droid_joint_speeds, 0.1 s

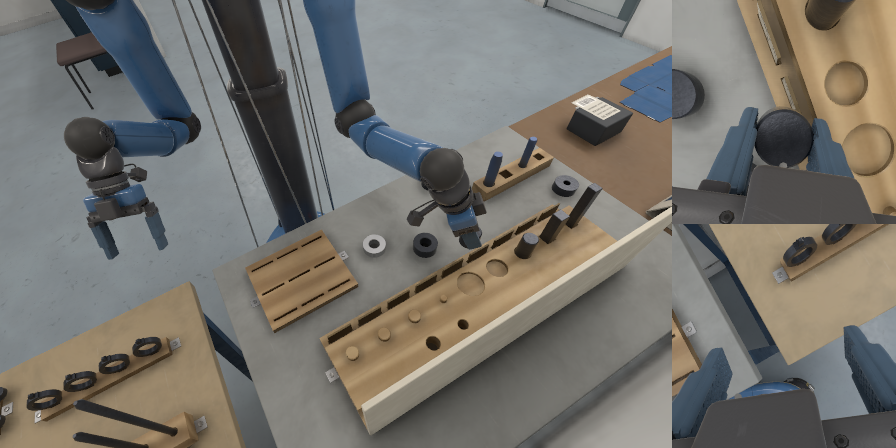R joints 11 -12 142 6 -100 -9, 416 -261 205, 50 0 -87, 0 -100 0, 94. L joints 20 8 102 -20 -97 55, 468 442 99, 7 40 -92, 98 -17 0, 42. Torso joints 781. Base. Camera 886 148 760, -62 0 -79, 15 98 -11

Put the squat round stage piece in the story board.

[0.00, 0.00, 0.00, 0.00, 0.00, 0.00, 0.00, 0.10, 0.55, -0.80, 0.03, 0.27, 0.00, 0.65, 0.000, 0.000, 0.000, 0.00]
